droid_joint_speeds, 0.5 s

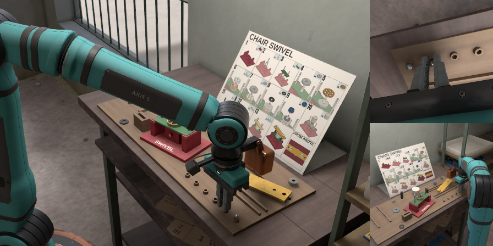R joints 53 -1 112 0 69 -45, 406 -450 37, 0 0 -100, 13 99 0, 10. Camera -212 -989 757, 57 63 -52, 74 -67 0

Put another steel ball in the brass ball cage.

[-0.30, -0.20, -0.01, 0.00, 0.21, -0.16, 0.93]
